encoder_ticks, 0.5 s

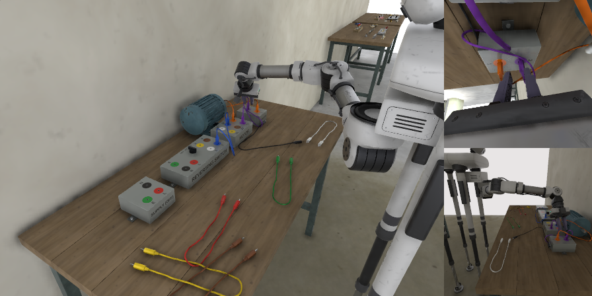R joints 67 104 -104 73 -108 77 -93, 801 -450 111, 14 -56 -81, 97 23 1, 24. Torso joints 592. Base. Camera 232 741 646, 44 -73 -52, -86 -52 0
2808,3235,870,2874,819,2921,986,24,592,0,0,2048

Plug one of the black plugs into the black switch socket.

2892,3287,905,3047,878,3074,1225,30,593,0,0,2048
